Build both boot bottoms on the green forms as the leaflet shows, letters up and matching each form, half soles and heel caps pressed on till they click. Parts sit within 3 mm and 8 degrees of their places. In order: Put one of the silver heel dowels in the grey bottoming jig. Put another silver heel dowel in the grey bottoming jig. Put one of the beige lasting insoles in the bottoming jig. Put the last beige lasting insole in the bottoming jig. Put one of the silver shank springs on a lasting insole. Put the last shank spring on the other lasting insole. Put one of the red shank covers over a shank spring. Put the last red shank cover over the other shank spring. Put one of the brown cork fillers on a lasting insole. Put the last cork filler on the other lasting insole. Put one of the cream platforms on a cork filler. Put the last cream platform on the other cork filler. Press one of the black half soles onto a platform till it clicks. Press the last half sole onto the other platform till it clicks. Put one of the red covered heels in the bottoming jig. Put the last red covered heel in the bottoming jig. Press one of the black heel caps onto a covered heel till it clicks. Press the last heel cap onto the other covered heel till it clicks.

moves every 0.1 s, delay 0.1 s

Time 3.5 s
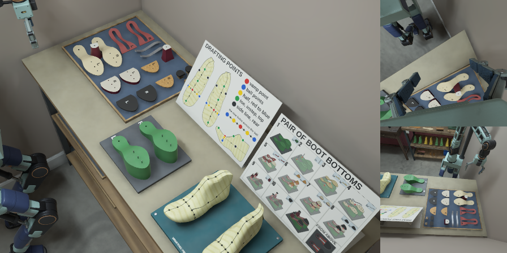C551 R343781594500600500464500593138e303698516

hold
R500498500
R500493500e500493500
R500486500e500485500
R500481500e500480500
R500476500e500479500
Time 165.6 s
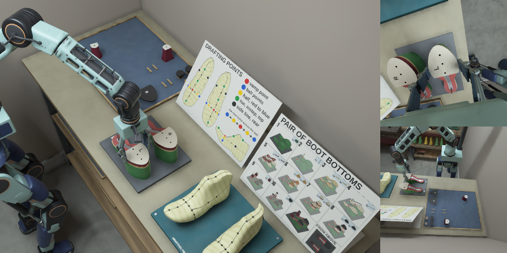C551 R456804465500600499420499440081e384693494

R500500499500500500510
hold
R500500500
hold
hold
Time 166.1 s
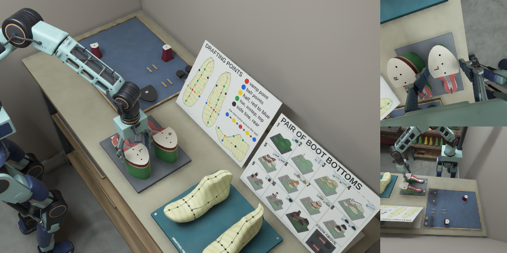C551 R456804465500600499420499440091e384693493

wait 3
R500494502500501500500
R499488506500503500500
R497487515500509500500
R495491524500515500500
R495495530500517500500
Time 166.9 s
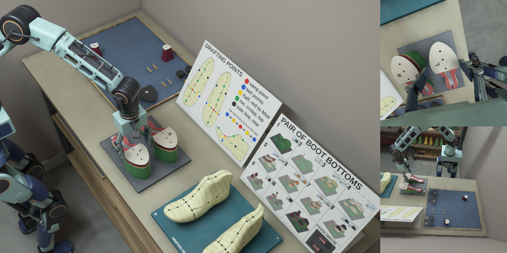C551 R456800468500600499416499445091e382690496

R495497532500517501510e494495522
R494499531500518501500e495496523
R494500532501518500500
R494501531500517500500
R494501531500518500500
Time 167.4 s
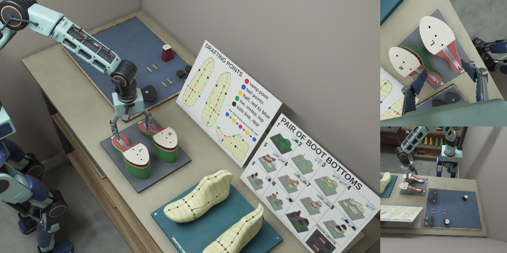C551 R453798485500600500403500475101e378687507

R495502532500518500500
R494502531500518501500
R494504531500518501500
R494504531501517500500
R494504532501518500500
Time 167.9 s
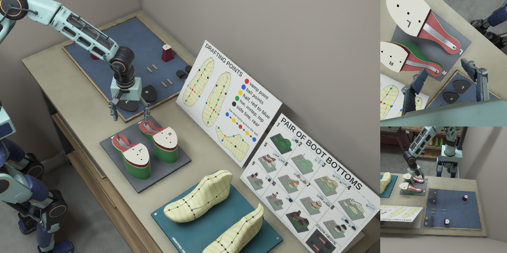C551 R449799501500600499400500509101e375686517

R494505531500518500500e494503522
R495506532500518500500
R495507531500517500500
R494507530500517500500
R494509532500518500500
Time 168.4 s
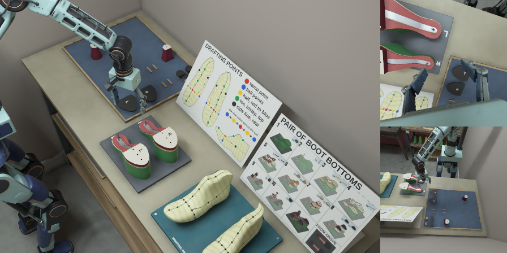C551 R446802518501600500409501542101e371687527

R494510532500518500500
R494512531500517500500
R495514530501517500500
R495517529501516500500
R496518522500513500500
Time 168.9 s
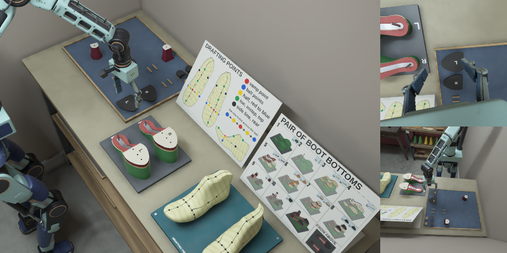C551 R443808536501600500428501570101e369690538

R497517516500509500500
R499514508
R499511503501502500500
R500506501
hold
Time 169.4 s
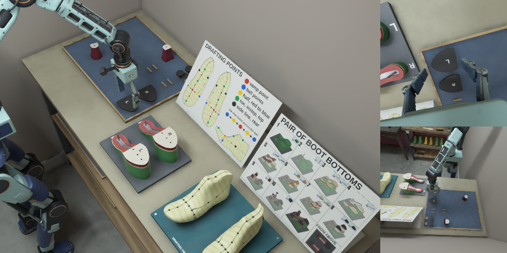C551 R442817543501600500439500580101e370695543

hold
hold
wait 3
R499504500e500503504
R499509499
R499511499
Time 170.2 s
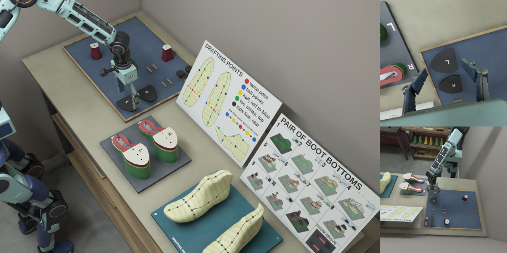C551 R441818543501600500440500580101e370695544

R500511499
R500510500
R500510501
R500508500
R500505500
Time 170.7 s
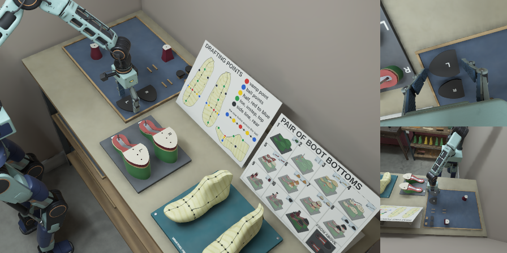C551 R441824543501600500440500580101e372698544

R500502500
hold
R500500500500500500473
hold
hold
hold
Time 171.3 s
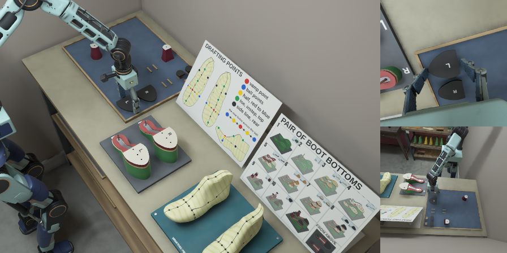C551 R441825543501600500440500580094e373699545

hold
hold
hold
hold
R500493499
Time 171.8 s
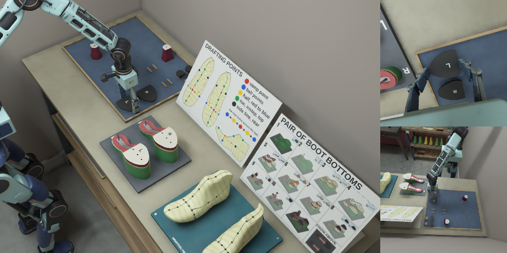C551 R441825543501600500440500580087e373699545

R500484498
R501475493
R503471487
R506469475
R508469465
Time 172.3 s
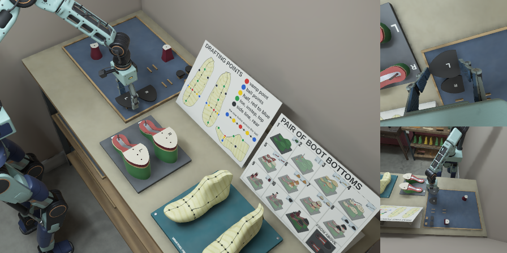C551 R442815540501600500440500580087e370694542

R510473457e502489481
R510477452e505493481
R511481450
R511484449
R512486448
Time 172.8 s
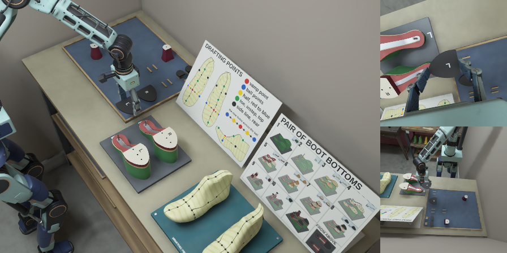C551 R447801517500600501440500580087e371688531

R512489448
R512491447
R511492447
R511494448
R511497449e516511477
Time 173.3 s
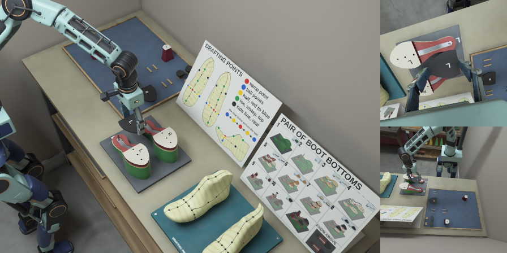C551 R453795489500600501440500580087e378689517

R510499455e515512480
R508501461
R507502468
R506504476
R504506484
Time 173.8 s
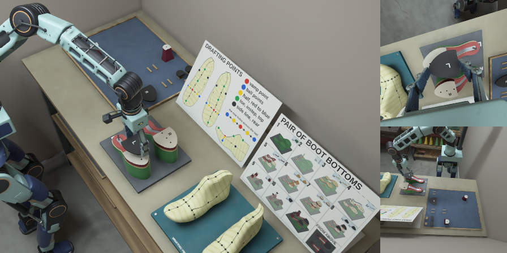C551 R458795465500600501440499580087e386695505

R502506491
R501503496
R500501500
hold
hold
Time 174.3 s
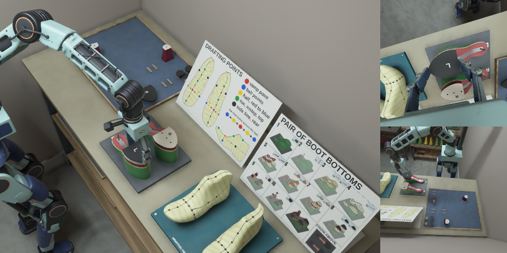C551 R460797461500600500440500580087e388698502

hold
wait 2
R500502500
R500505500
R500506500
R500505500
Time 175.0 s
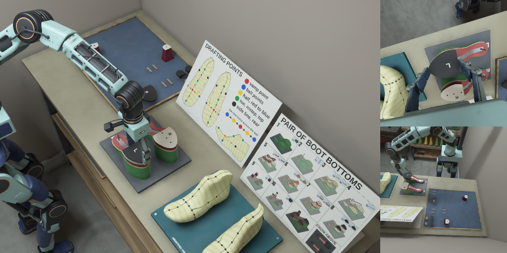C551 R460798461500600500440500580087e388698502

R500504500
R500503500
R500503500
hold
R500501500
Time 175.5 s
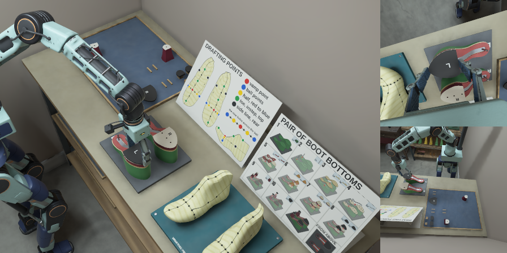C551 R460800461500600500440500580087e389699502

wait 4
R500503500
R500506500
R500508500
R500511500
R500513500
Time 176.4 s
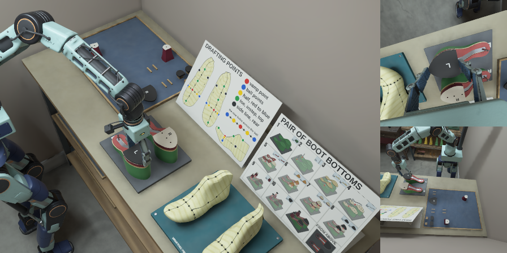C551 R460801461501600500440500580087e389699502

R500515500
R500515500
hold
R500512500
R500508500
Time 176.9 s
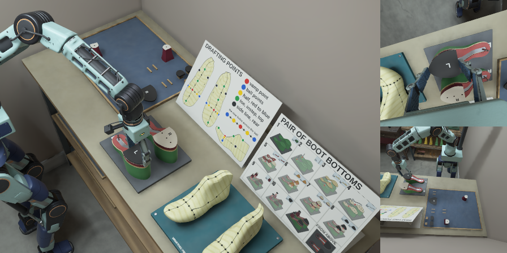C551 R459801461501600500440500580087e389699502

R500504499
R500500499
R500498499
R500496499
hold
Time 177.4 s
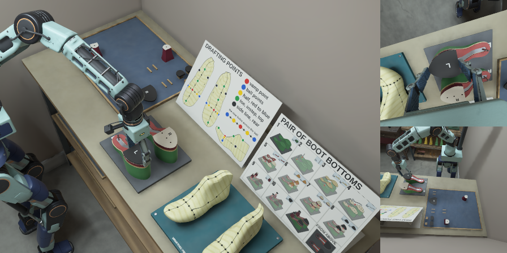C551 R459801461501600500440500580087e388698502

hold
hold
R500496500501500501510
hold
hold
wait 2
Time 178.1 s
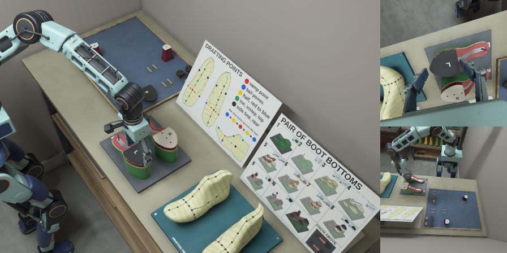C551 R460799461500600501440500580097e388698502

R500501500500500500500
hold
hold
R500494503
R500488507
R500488517
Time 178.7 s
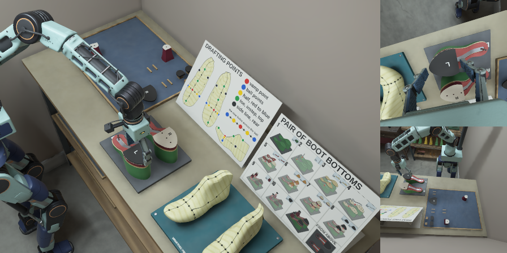C551 R460798461500600501440500580097e388698502

R500492528e494494519
R500495539
R501498547500500500514
R501500550
R501501553
